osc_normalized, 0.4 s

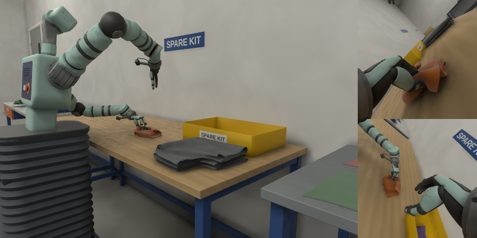R 463 -253 302, 6 7 -100, 64 76 9, 47, tips 13 10 105, 18 69 105, 4 69 105. L 535 -17 32, 12 -47 -88, -28 83 -48, 1, tips 7 -28 104, 18 -39 104, 2 -44 108. Base. Camera -288 -1369 349, 63 76 -16, 77 -63 0

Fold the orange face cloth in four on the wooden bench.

[0.000, 0.000, 0.000, 0.000, 0.000, 0.000, -0.16, 0.000, 0.000, 0.000, 0.000, 0.000, 0.000, 0.000, 0.000, 0.000, 0.002, 0.000, 0.004, 0.000, 0.000, 0.000, 0.05, -0.019, 0.308, 0.106, 0.025, -0.309, 0.086, -0.006, -0.226, 0.050, 0.000, 0.000, 0.000]
